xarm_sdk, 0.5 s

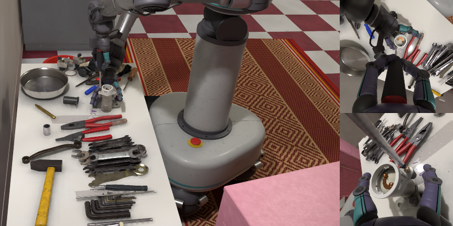R 334 7 46, 18 85 -50, 79 -42 -44, 83, tips 0 -49 96, 8 48 97, -8 48 97. L 351 -11 159, -2 -1 -100, -43 90 0, 7, tips 0 10 95, 8 -5 95, -8 -12 96. Camera 475 1153 838, -24 -78 -58, -97 21 11
right.set_servo_cartesian([334.5, 7.3, 46.4, -138.9, -48.5, 28.7])
right.set_gripper_position(850)
right.move_thumb(0.0, -48.6, 95.9)
right.move_index(7.6, 48.1, 97.0)
right.move_middle(-7.6, 48.0, 96.7)
left.set_servo_cartesian([350.7, -10.8, 159.4, 180.0, -1.3, -154.3])
left.set_gripper_position(74)
left.move_thumb(0.0, 10.2, 95.2)
left.move_index(7.6, -5.2, 94.6)
left.move_middle(-7.6, -11.6, 95.7)

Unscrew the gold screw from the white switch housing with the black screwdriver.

right.set_servo_cartesian([334.5, 7.2, 46.5, -138.8, -48.5, 28.7])
right.move_thumb(0.0, -48.1, 96.0)
right.move_index(7.6, 48.0, 97.0)
right.move_middle(-7.6, 48.0, 96.8)
left.set_servo_cartesian([351.3, -8.0, 159.7, 180.1, -1.4, -221.1])
left.set_gripper_position(0)
left.move_thumb(0.0, -7.7, 85.4)
left.move_index(7.6, 2.8, 90.4)
left.move_middle(-7.6, 8.5, 84.7)
